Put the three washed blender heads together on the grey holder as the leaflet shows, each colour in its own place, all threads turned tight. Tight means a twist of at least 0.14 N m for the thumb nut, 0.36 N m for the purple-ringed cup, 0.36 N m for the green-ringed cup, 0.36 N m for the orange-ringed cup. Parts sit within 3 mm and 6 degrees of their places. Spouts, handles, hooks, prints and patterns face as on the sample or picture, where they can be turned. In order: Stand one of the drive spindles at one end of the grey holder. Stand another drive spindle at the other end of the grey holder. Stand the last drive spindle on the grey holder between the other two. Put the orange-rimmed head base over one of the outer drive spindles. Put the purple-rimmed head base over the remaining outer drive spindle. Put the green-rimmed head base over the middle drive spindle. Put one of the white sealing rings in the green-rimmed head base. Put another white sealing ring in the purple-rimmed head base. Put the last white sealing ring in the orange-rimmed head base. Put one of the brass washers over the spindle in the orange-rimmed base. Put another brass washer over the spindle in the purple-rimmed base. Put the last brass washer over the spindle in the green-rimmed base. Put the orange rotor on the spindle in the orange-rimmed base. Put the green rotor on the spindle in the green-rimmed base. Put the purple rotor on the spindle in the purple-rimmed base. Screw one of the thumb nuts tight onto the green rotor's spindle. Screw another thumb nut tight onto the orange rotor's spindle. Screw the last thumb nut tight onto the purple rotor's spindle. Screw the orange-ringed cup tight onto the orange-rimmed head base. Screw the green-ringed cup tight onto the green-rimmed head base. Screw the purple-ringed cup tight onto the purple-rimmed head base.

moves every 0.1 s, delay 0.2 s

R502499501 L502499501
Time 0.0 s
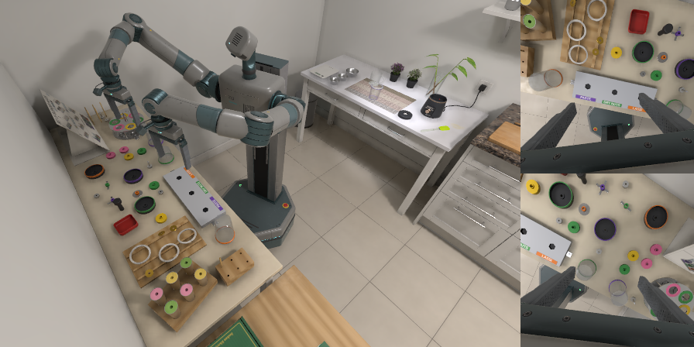C546 R344692520500600500413500550128e349614605 L416687448500600500413500550128e499632430

hold
R501499501
R499498502499501500500
R497498504499502500500
R495497506499503500500 L501499500
R493497508498504500500
R492496510498504500500e500505512
R490497512497505500500e500507514
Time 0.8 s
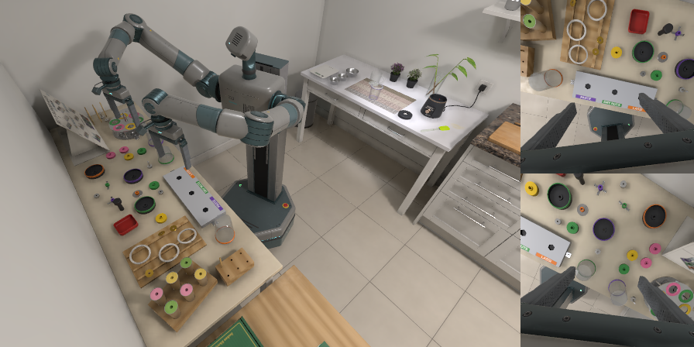C546 R342692522501600499415501552128e349615607 L416687448500600500413500550128e499632430

R489497514497506500500e501508516
R487498515497507499500e500511518
R486498516497507499500e499514520
R485499517496507498500e499516521
R486501518496508498500
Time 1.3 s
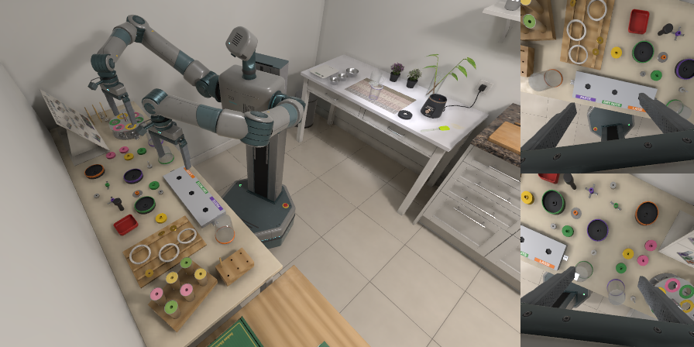C546 R337691527501600494419504559128e349619615 L416687448500600500413500550128e499632430

R486502519495508498500
R486504519495509498500
R486506518495508497500e497525522
R486508517495508496500e497526520
R487510515495508496500e496529518
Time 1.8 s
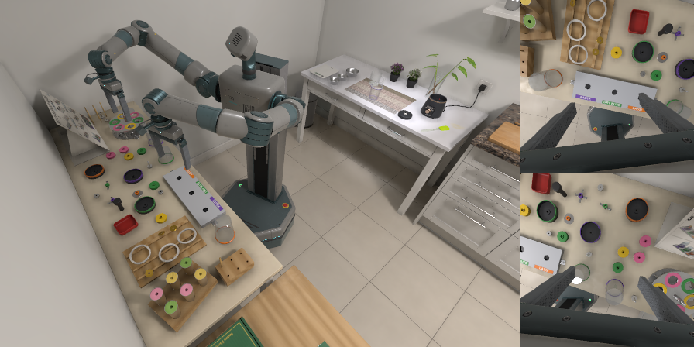C546 R330693535504599486428513568128e349629626 L416687448500600500413500550128e499632430

R489512513495508495500e495533517
R490513511495507495500e494535514
R491515509495507494500e493537511
R493517505495506494500e492539509
R495519501495505494500e491539505
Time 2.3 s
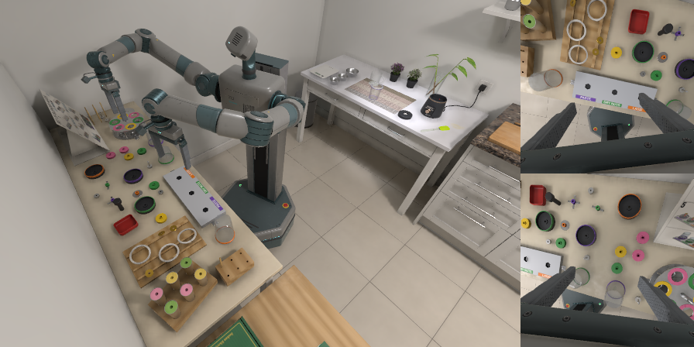C546 R325698539509597479435522573128e347642633 L416687448500600500413500550128e499632430

R497519497495504494500e489541500
R498520493496503494500e488542496
R500520488496502494500e486545491
R502519484496501494500e485544486
R504518480497500494500e485541483
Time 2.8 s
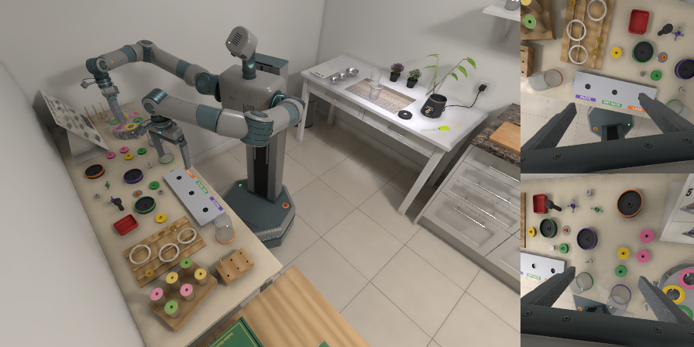C546 R323707537517594471443534575128e343658634 L416687448500600500413500550128e499632430

R505516476497499495500e483538477
R506514472498498496500e484537473
R508511469498497496500e484533470 Le497500501
R509509466498496497500e483529466
R511506464498496498500e484523463
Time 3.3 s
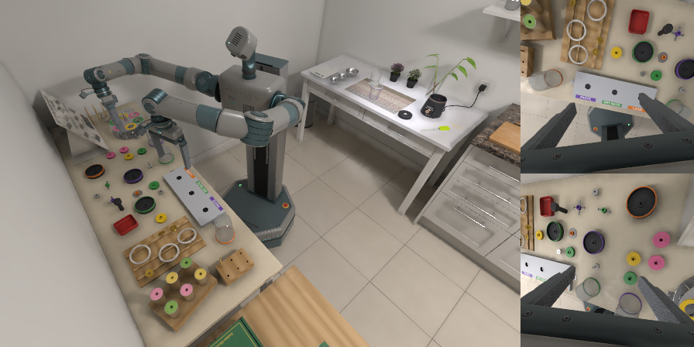C546 R325713527525592468444540572128e338672626 L416687447500600500413500550128e499632430

R512504461499495499500e484519460
R513502460500495499500e485514457
R515502459502495499500e485510453
R516502459503496500500e486505450
R517502459505496501500e488503450
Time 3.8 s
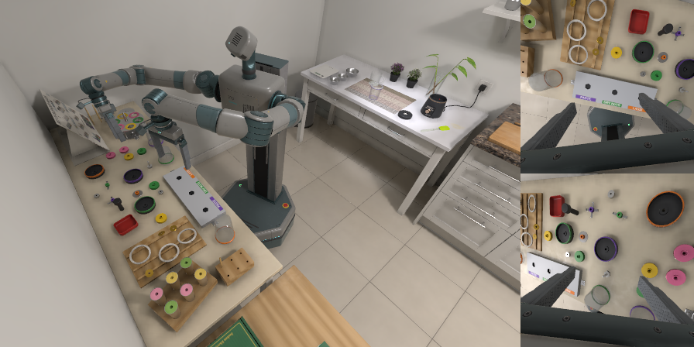C546 R329715512529591469440542569128e332679611 L416687447500600500413500550128e499632430

R519501459506496501500e489498446
R520500460507497502500e491494447
R519498462507497503500e493490448
R517495464507498505500e495486449
R516493467507498506500e497483451
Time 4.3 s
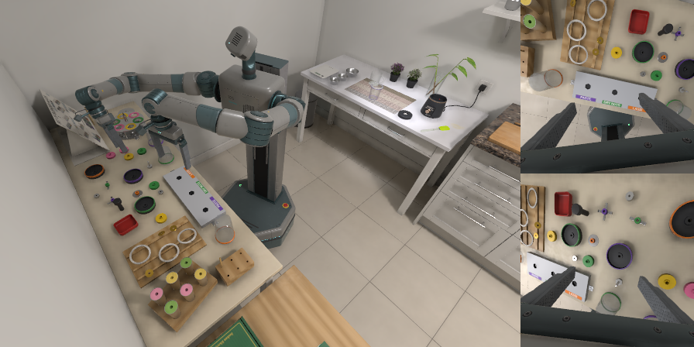C546 R336716495528594480436534569128e328678591 L416687447500600500413500550128e499632430

R515491469507498507500e499480453 Le498500500
R513490472507499508500e501479457
R512488475507499508500e503477458
R510487478506500508500e504476462
R508486480505500509500e505475465
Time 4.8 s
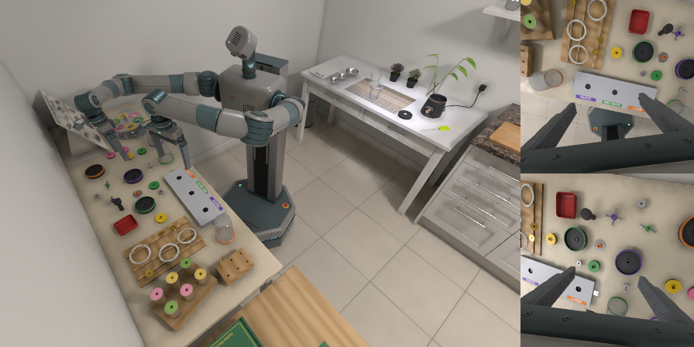C546 R341713484520597489432522570128e328671573 L416687447500600500413500550128e499632430

R507486483505500509500e505478471
R506487485504500508500e506478472
R505487487504500508500e506481476
R503488489503500507500e506482479
R503488491503501507500e506483481
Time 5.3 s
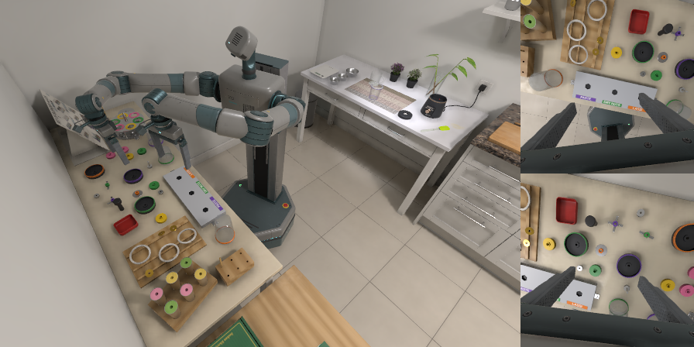C546 R343709477509599496430509571128e330661562 L416687448500600500413500550128e499631430

R502489493502501506500e506484483
R503490494502501505500e505488487
R502493496e504490489
R502494497501500503500
hold
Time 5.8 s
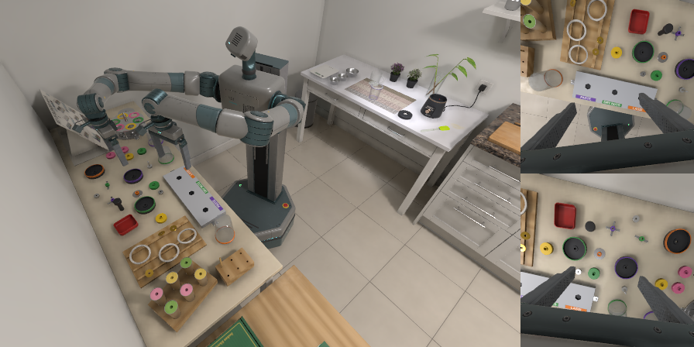C546 R344705473502600499431502572128e332655556 L416687448500600500413500550128e499631430

hold
hold
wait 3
R503497501
hold
hold
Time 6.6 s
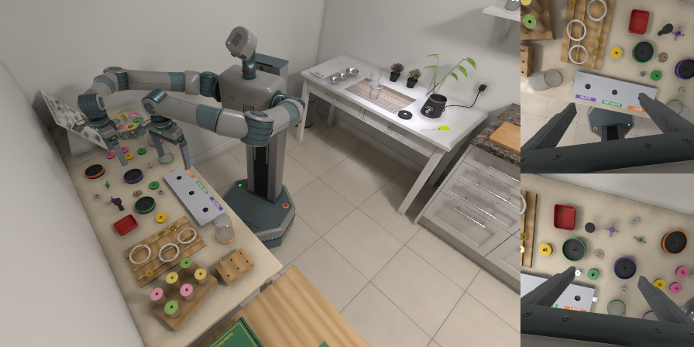C546 R344704473500600500431500572128e332654556 L416687448500600500413500550128e499631430

hold
hold
R503504507
R504511514
R507522527
R509532538 L502499501
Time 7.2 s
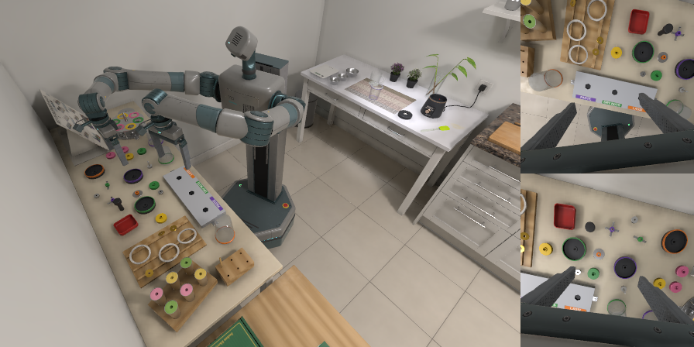C546 R345706475500600500431500572128e332655557 L416687447500600500413500550128e499631430

R510543550
R512550557500500500460
R513556560500500499460
R513558559500500499460
R513555554501500499460e499522551
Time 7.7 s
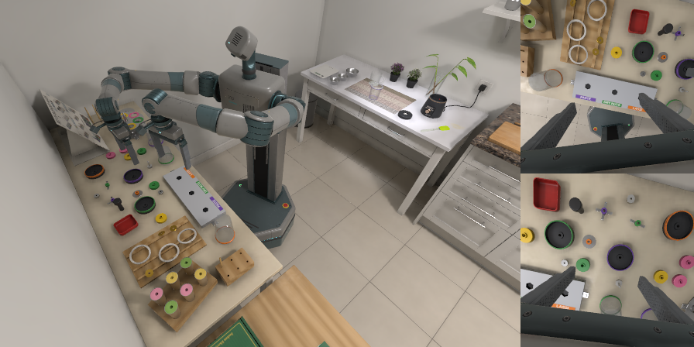C546 R348725495500600499431500572088e328664576 L416687448500600500413500550128e499631430

R512549547501500500460
R509538536501500500460
R507528526500500500482
R504516516
R503507508
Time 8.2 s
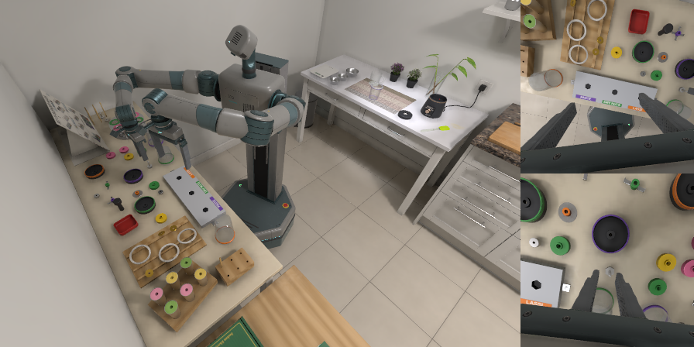C546 R351742511500600500431500572029e328671592 L416687447500600500413500550128e499631430

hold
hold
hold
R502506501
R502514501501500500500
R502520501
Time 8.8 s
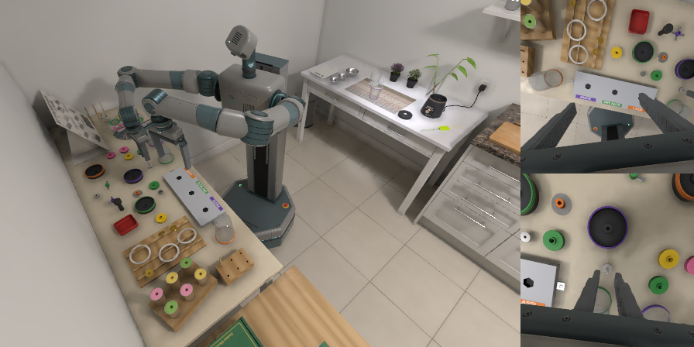C546 R352743513500600500431500572029e328672595 L416687447500600500413500550128e499631430

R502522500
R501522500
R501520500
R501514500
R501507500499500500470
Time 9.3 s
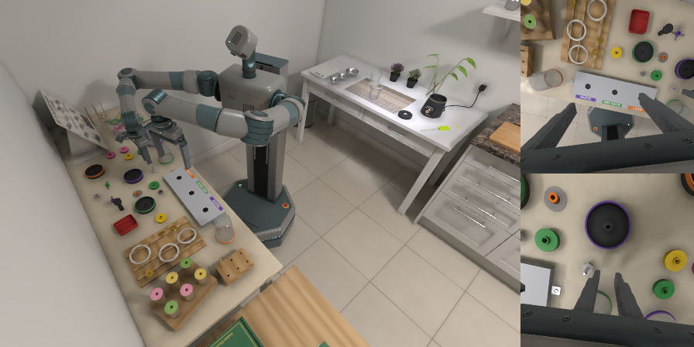C546 R352752513500600501431500572029e328675593 L416687447500600500413500550128e499631430

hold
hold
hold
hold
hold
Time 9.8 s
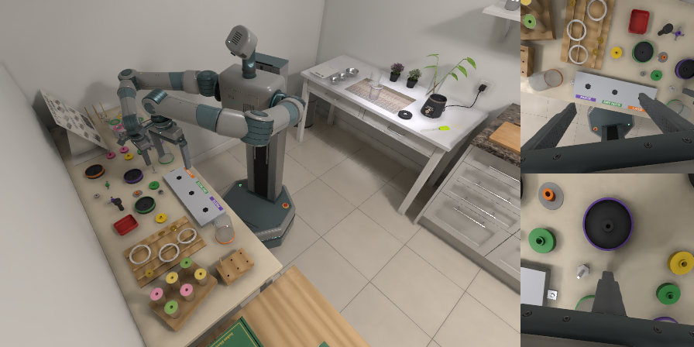C546 R352755513500600500431500572000e328676594 L416687447500600500413500550128e499631430

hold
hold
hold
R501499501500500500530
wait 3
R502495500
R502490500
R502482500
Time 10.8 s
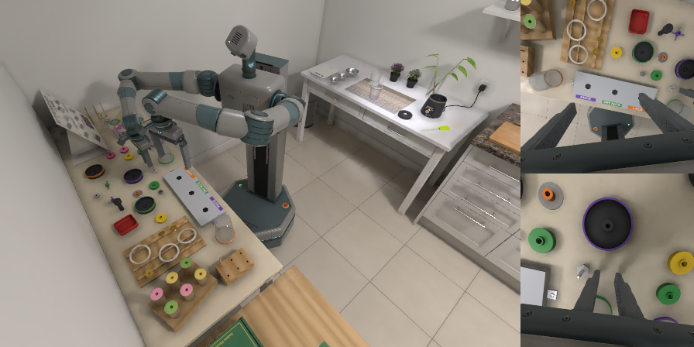C546 R352755513501600500431500572030e328676594 L416687448500600500413500550128e499631430

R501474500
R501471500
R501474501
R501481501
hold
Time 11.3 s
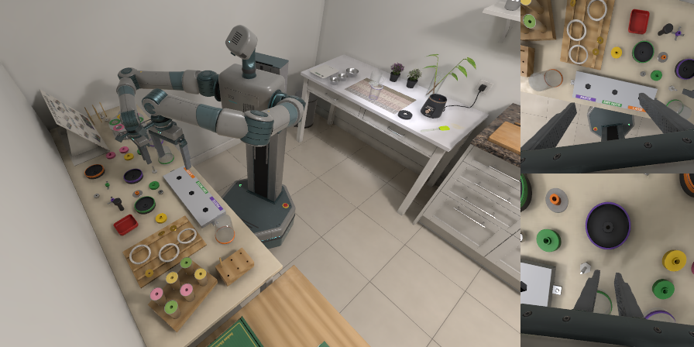C546 R352747513501600500431501572030e328674595 L416687448500600500413500550128e499631430

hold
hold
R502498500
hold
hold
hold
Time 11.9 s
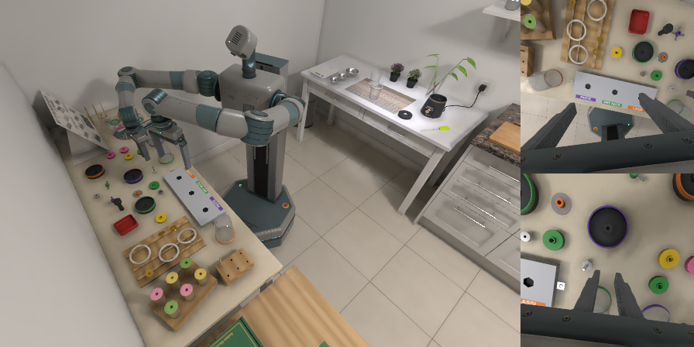C546 R352743513501600500431500572030e328673594 L416687448500600500413500550128e499631430

R503491499
R506484496
R515488486500500501500e498493478
R524498476
R526507474
R522510478
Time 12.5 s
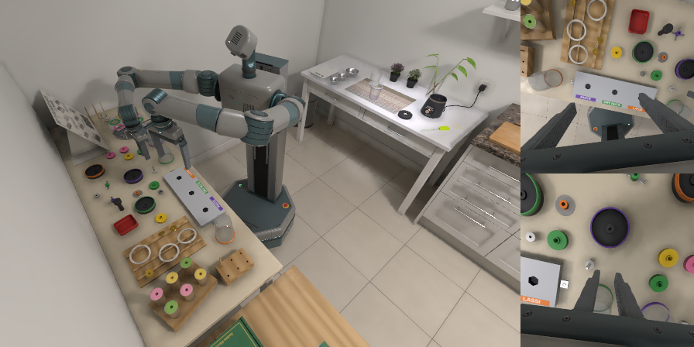C546 R354740510500600500431500572030e328671589 L416687448500600500413500550128e499631430

R515508486
hold
hold
R502499500500500500500
hold
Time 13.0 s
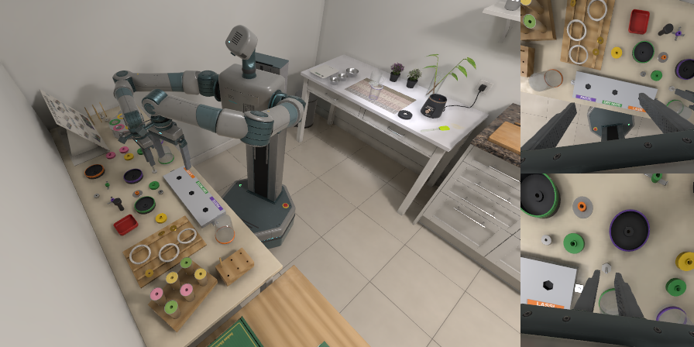C546 R361743503500600500431500572030e327672581 L416687447500600500413500550128e499631430

hold
R501506500
R501513500
R501520500
R501523500
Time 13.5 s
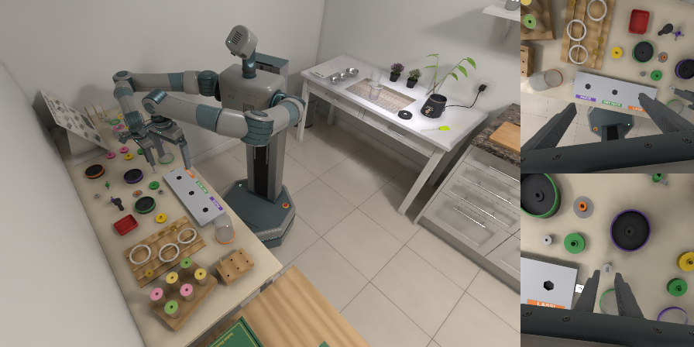C546 R361745503500600500431500572030e327673581 L416687447500600500413500550128e499631430

R501523500
R502520501
R502513501
R502506500500500500470
R501502500
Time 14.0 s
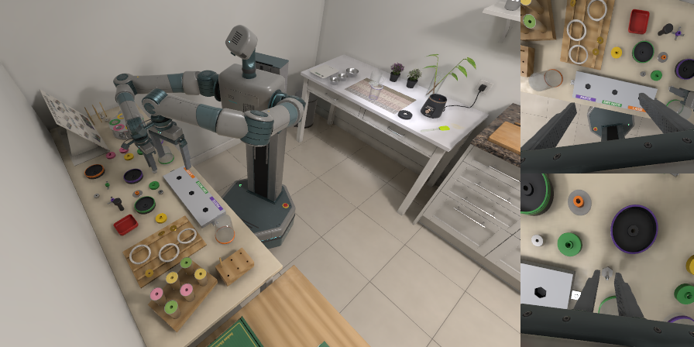C546 R361754503500600501431500572030e327677580 L416687447500600500413500550128e499631430

hold
hold
hold
hold
R502490500 L509501496
R504480498 L518503490
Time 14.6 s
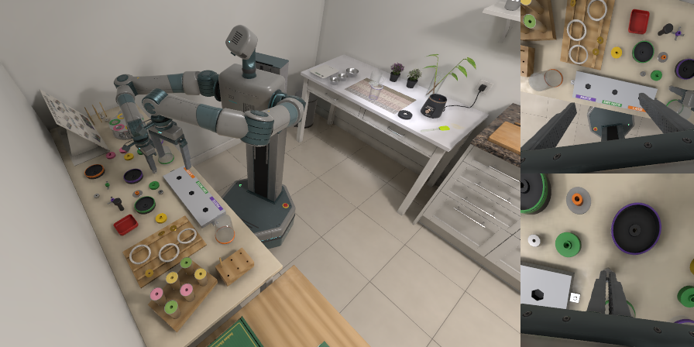C546 R361754503500600501431500572006e327677580 L416687448500600500413500550128e499631430

R517471487 L533506481
R533468474500501500500e501486460 L546509473
R549472460e505486437 L560512464
R561478449500502500500e510488421 L568515458
R568483444500502500500e518491410 L573516455
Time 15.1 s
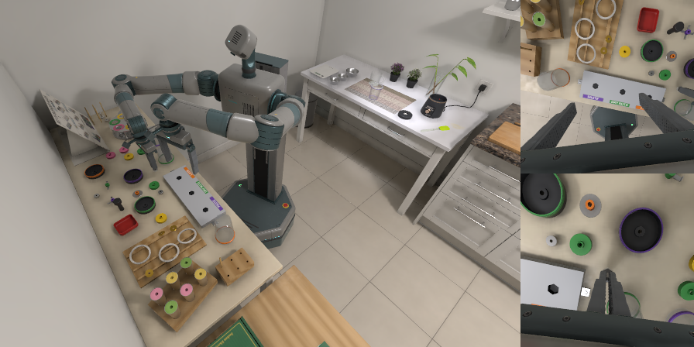C546 R371744494500600500431500573006e328673570 L431690438500600500413500550128e512634424

R571485441e525494407 L575516455
R572488441499502500500e533494407 L575518456
R573491441499502500500e538495411 L575520456
R573496441499502500500 L574523456
R573499440499502500500 L574525456e569525501
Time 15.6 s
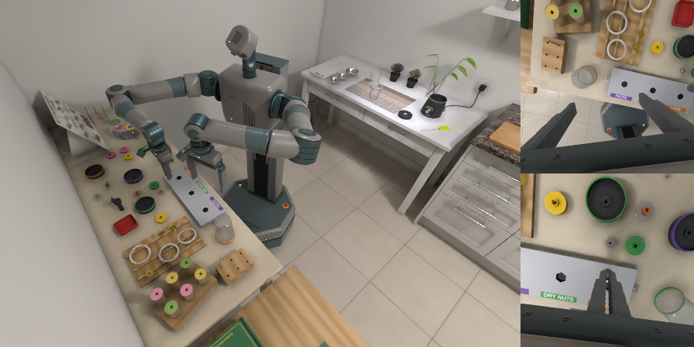C546 R396740473500600501433499575006e338669534 L458697421499600500413499550128e542642418

R573502441 L573528456e567525505
R572503442499502499500 L572529457e564526508
R567504445499502499500 L571530457e560526511
R560504451 L570530459e555525513
R547504462499501500500 L565528462
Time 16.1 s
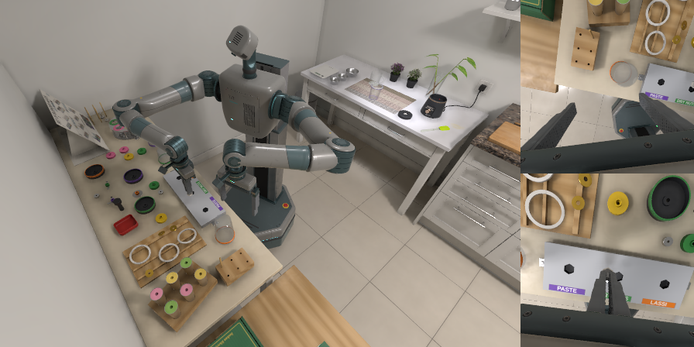C546 R425741449500600501435499576006e360670503 L487708403499600501413499550128e570652420

R533503473499501500500 L557525466
R518501485 L544519474
R508500493 L531513482
L518506490
hold
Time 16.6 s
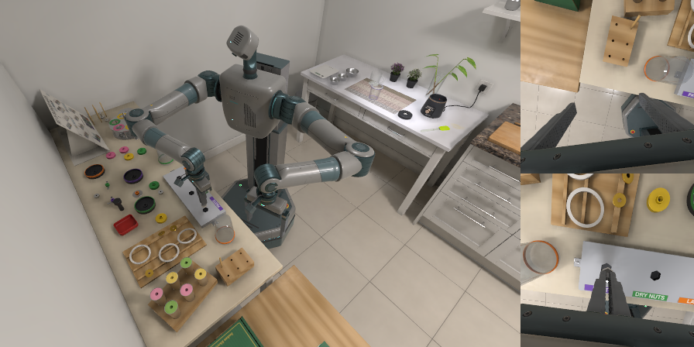C546 R438742438500600501436499577006e373671492 L509718390500600501413499550128e586659425

hold
L501500501
hold
hold
hold
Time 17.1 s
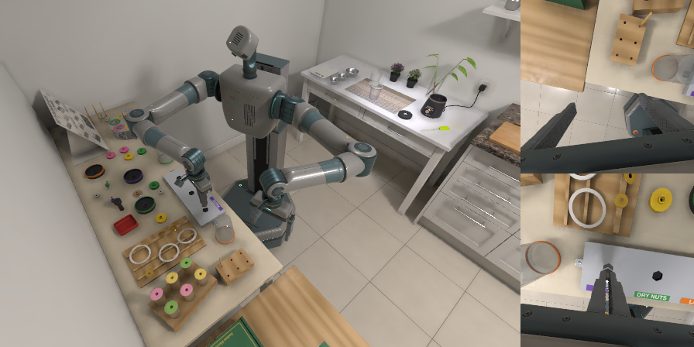C546 R438742438500600501436499577006e373671492 L511719389500600500413500550128e587660426

hold
R499499502 L499498502
R498499502 L499497503
R497499502
R498499502
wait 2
R500508502
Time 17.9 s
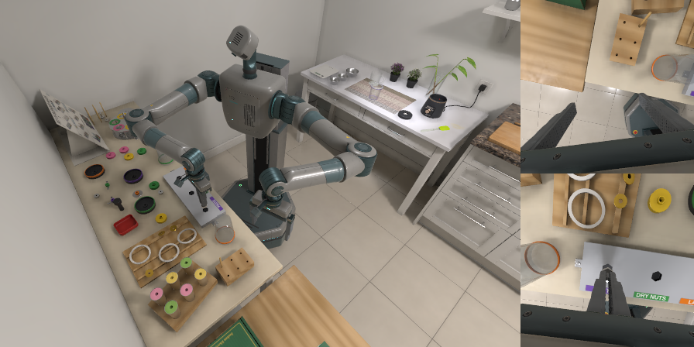C546 R438742438500600501436499577006e373671492 L511719389500600500413500550128e587660426

R500516502
R500520502499500500500
R500519502
R500515502
R499512502
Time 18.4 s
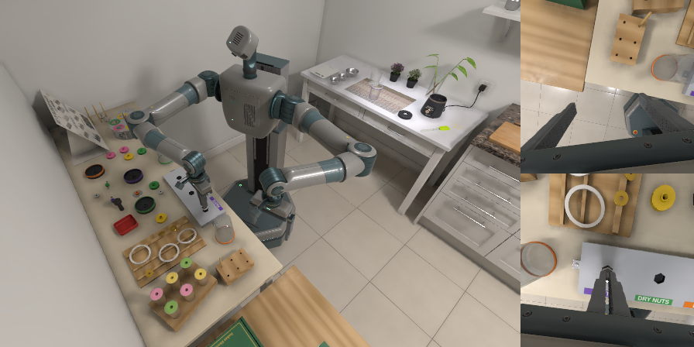C546 R438747438500600500436499577006e373674492 L511719389500600500413500550128e587660426

R499510502
R499509502
hold
R500503501
hold
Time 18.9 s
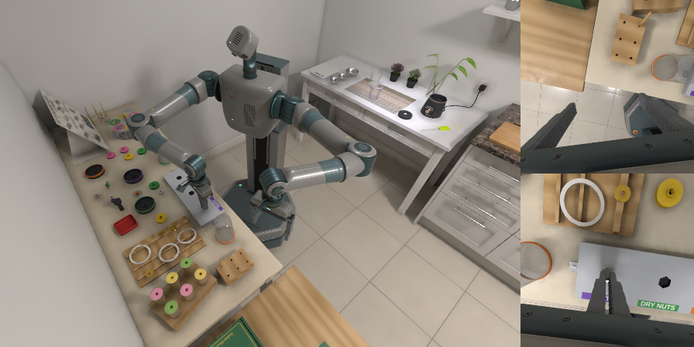C546 R438752438500600500436500577006e372677493 L511719389500600500413500550128e587660426

hold
R500500501500500500519
hold
hold
hold
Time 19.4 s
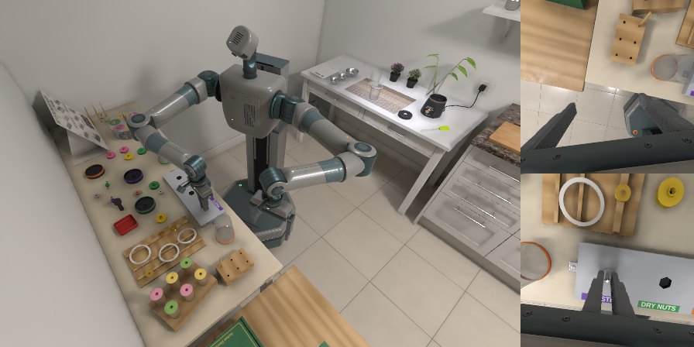C546 R438752438500600500436500577025e373677492 L511719389500600500413500550128e587660426

R500497502
R499490502
R499479502
R498461502
R493447505500502500505
R476444515500506500500
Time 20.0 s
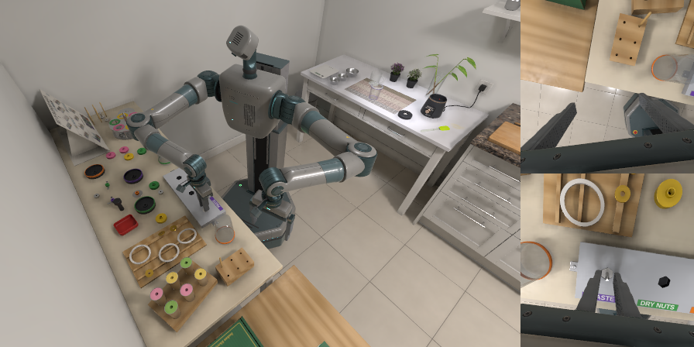C546 R438749438500600500436500577025e372674493 L511719389500600500413500550128e587660426

R455451528500510500500
R438460538500513500500
R428467543500515500500
R425471545501516499500e447483562
R424473546501517500500
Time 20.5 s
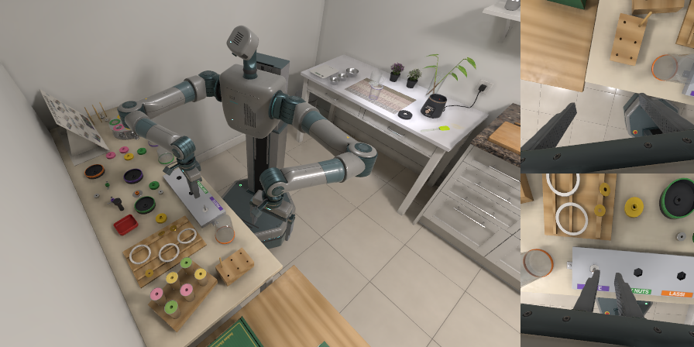C546 R421728448500600499447500585030e358664506 L511719389500600500413500550128e587660426

R425473546501517500500
R425473546501517500500
R424474546500517500500
R423474546500517500500
R424474546500517500500e475495569
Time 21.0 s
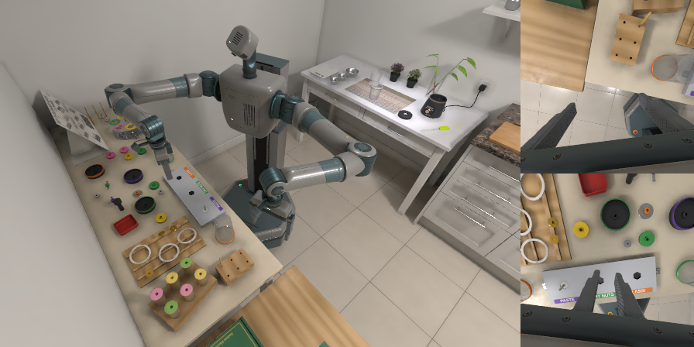C546 R393719464500600500466500594030e339658534 L511719389500600500413500550128e587660426

R424474546501517501500e480494567
R424474546501517501500e484495566
R424476547501517501500e488497562
R423477547501517500500e491500559
R423479547501517500500e494502554
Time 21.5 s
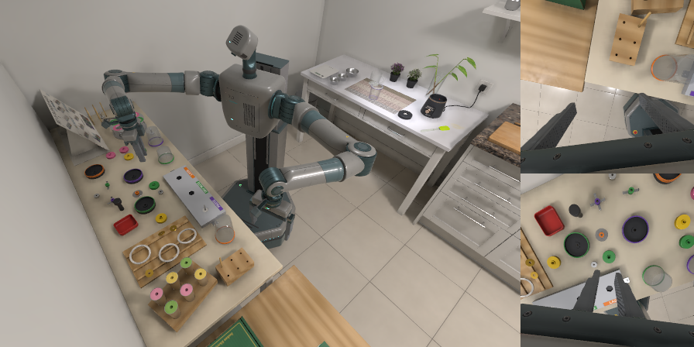C546 R362709481500600500489501599030e330657562 L511719389500600500413500550128e587660426

R423481546500517500500e497502550
R423482547500517501500
R423483547500518501500
R423482547501518501500
R423483546501517501500
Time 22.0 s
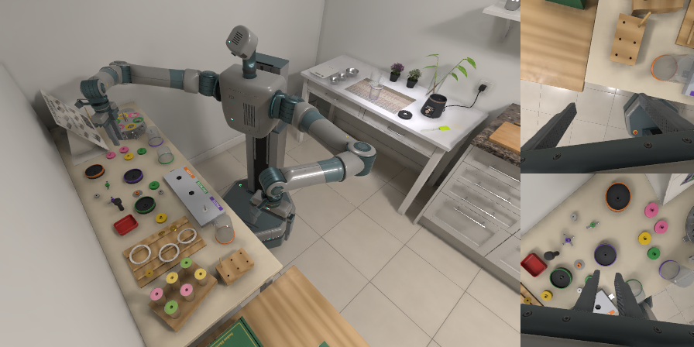C546 R328700501501600499515500599030e328658583 L511719389500600500413500550128e587660426

R423483546501517501500
R423483546500517501500e502495514
R423482546500517501500
R423482547500518502500
R424484546501517502500
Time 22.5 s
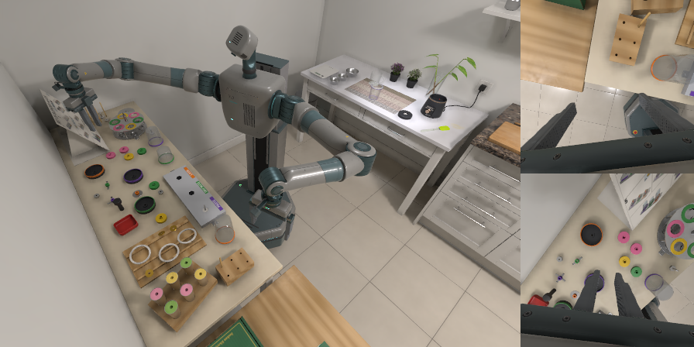C546 R300694517501600500536500593030e329657592 L510718389500600500413500550128e587660426

R432494540501515502500
R444505533501513502500
R464516522
R481520512
R493516505
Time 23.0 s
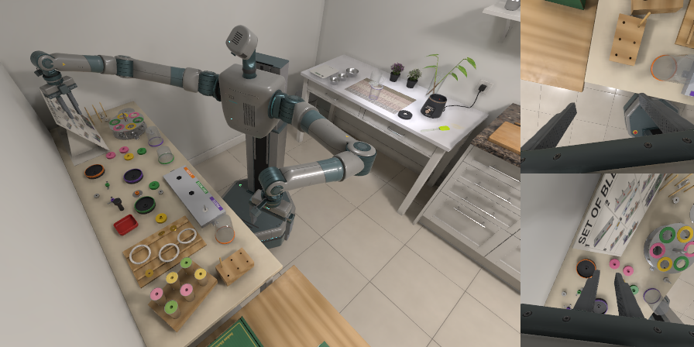C546 R272692533501600499555500583030e329655589 L510719389500600500413500550128e587660426

hold
hold
R501500499
hold
hold
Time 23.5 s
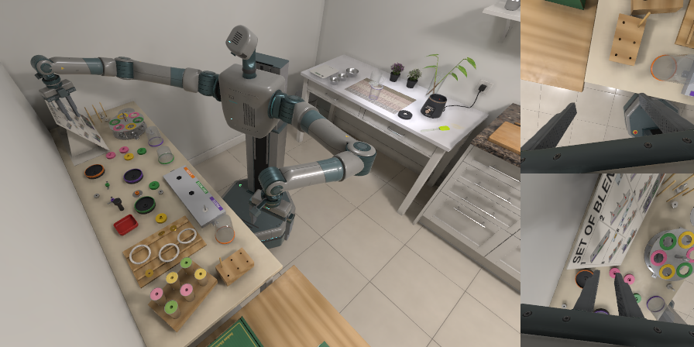C546 R269697535500600500557500582030e329657590 L510718389500600500413500550128e587660426

hold
hold
R502498500
R503498499
hold
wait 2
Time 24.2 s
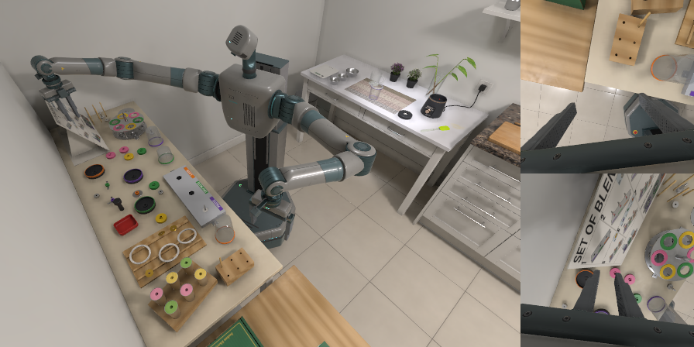C546 R269697535500600500557500582030e329657590 L510719389500600500413500550128e587660426

hold
B501499497
B504494487
B509486471
B513479455
B516473443
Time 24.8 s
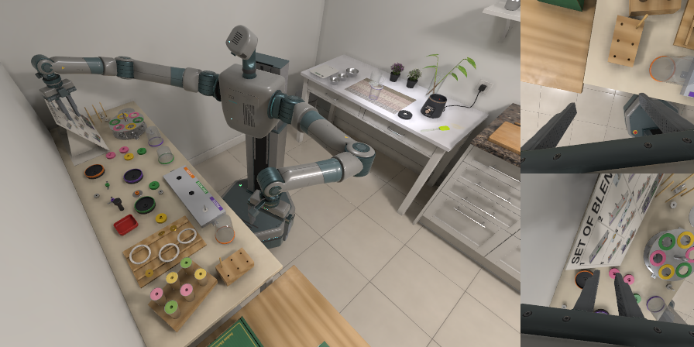C546 R268696540499600500559500581030e327657596 L505719389500600500415499552128e578660422

B518469436
B519469434
B517471437
B514475446
B511482460
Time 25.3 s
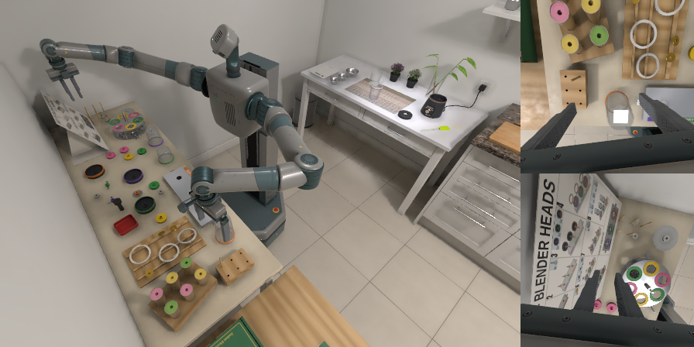C546 R247698599500600500577500563030e320657636 L439719393501600500430500572128e524660407

B507490476
hold
hold
hold
hold
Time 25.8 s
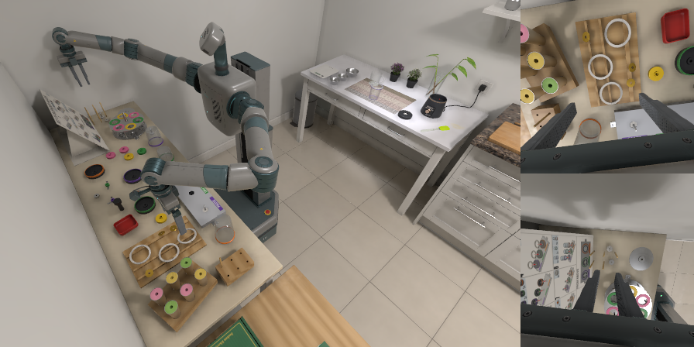C546 R245697619500600500582500557030e320657649 L420718398501600500436500577128e505660405

hold
hold
hold
hold
R503504502
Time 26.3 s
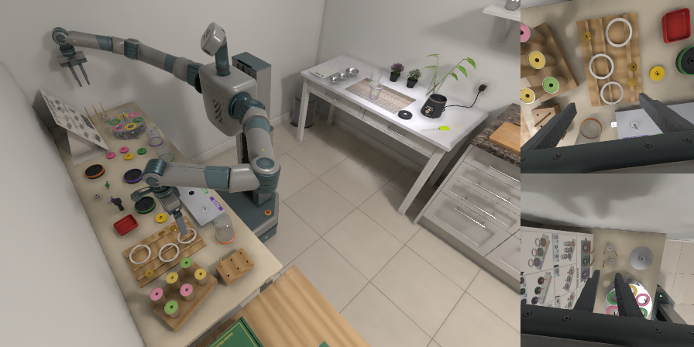C546 R245697619500600500582500557030e320657649 L420718398500600500436500577128e505660405

R503512505500501500500
R503526507
R503536508
R503543508
R503544505
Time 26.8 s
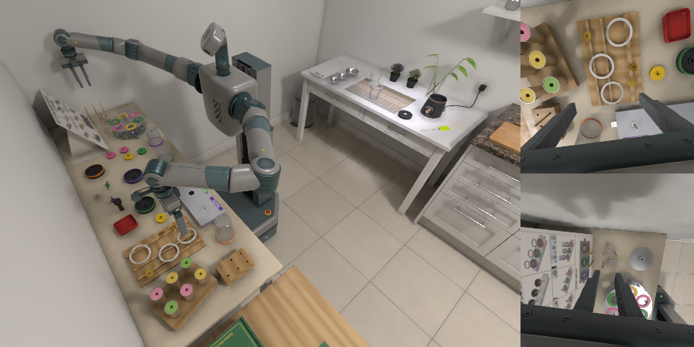C546 R246702620500600500582500557030e321660652 L420719398500600500436500577128e505660405

R503537503
R502527501
R502516500
hold
hold
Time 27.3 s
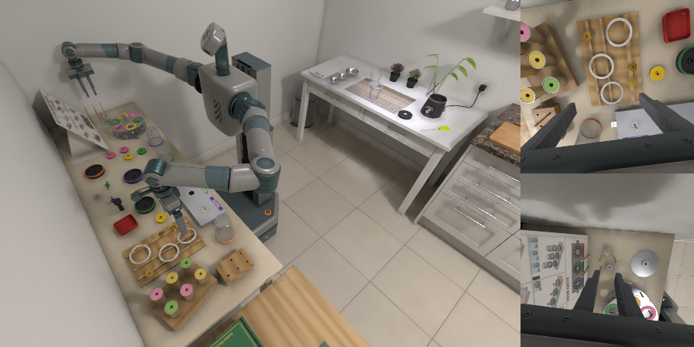C546 R246717621500600500583500557030e323666656 L420718398500600500436500577128e505660405

hold
hold
hold
R500499501500508500500
R499500503500516500500
R498501504500530500500
